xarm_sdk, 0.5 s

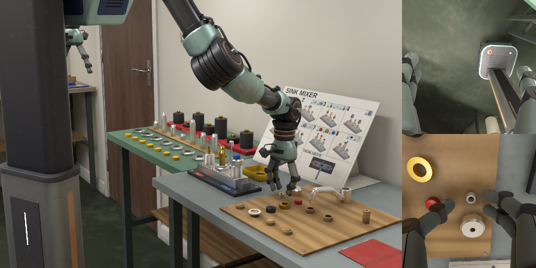R 329 -504 32, 0 0 -100, 46 89 0, 37, tips 0 -28 146, 12 26 146, -12 26 147. L 410 361 323, 0 0 -100, 0 -100 0, 126, tips 0 75 145, 12 -74 147, -12 -74 147. Base. Camera -973 -981 531, 84 48 -24, 50 -87 0
right.set_servo_cartesian([328.6, -503.9, 31.8, -180.0, 0.1, 152.7])
right.set_gripper_position(248)
right.move_thumb(0.0, -27.6, 145.6)
right.move_index(11.5, 26.3, 146.4)
right.move_middle(-11.5, 26.5, 146.8)
left.set_servo_cartesian([410.4, 361.3, 322.6, -180.0, 0.1, 0.0])
left.set_gripper_position(850)
left.move_thumb(0.0, 75.2, 145.4)
left.move_index(11.5, -74.1, 146.5)
left.move_middle(-11.5, -74.1, 146.5)
base.move(0.0, 0.0, 0.0)

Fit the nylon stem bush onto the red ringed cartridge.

right.set_servo_cartesian([329.3, -503.3, 17.4, -179.9, 0.2, 152.7])
right.set_gripper_position(141)
right.move_thumb(0.0, -17.9, 144.0)
right.move_index(11.5, 16.5, 146.0)
right.move_middle(-11.5, 18.6, 145.8)
left.set_servo_cartesian([410.9, 361.4, 322.4, -180.0, 0.1, 0.0])
base.move(0.0, 0.2, 0.0)
